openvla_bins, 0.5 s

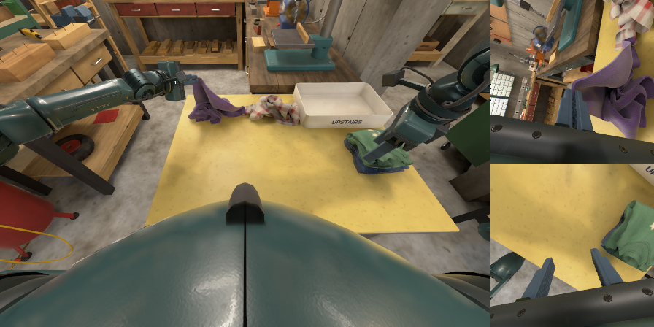R 314 -37 401, -7 46 89, 67 -64 38, 58. L -187 -305 601, 46 -47 75, -1 85 53, 3. Base. Head 0 54. Camera 1323, 0 -58 -81

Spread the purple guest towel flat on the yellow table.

128 128 128 128 128 128 135 140 112 53 125 132 129 1 128 128 128 128 128
